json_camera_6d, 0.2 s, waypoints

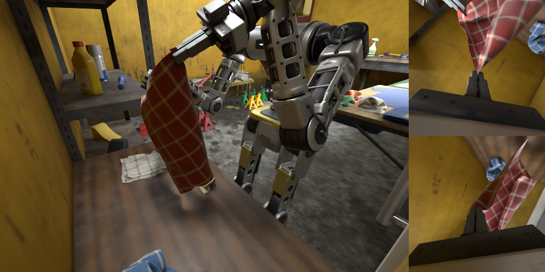R -147 -91 550, -10 68 -72, 84 44 31, 2. L -49 -159 378, -85 52 5, 42 74 -53, 2. Base. Camera 1269, -2 -89 -46
{"right": {"position": [-0.147, -0.091, 0.550], "rotation": [-0.529, 0.582, 0.618, 0.843, 0.442, 0.305], "gripper": 0.002}, "left": {"position": [-0.049, -0.159, 0.378], "rotation": [0.314, 0.432, 0.845, 0.416, 0.738, -0.532], "gripper": 0.002}, "base": [0.000, 0.000, 0.000]}

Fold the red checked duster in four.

{"right": {"position": [-0.150, -0.115, 0.563], "rotation": [-0.619, 0.430, 0.657, 0.750, 0.572, 0.331], "gripper": 0.000}, "left": {"position": [-0.045, -0.149, 0.386], "rotation": [0.422, 0.608, 0.673, 0.325, 0.592, -0.738], "gripper": 0.000}, "base": [0.000, 0.000, 0.000]}
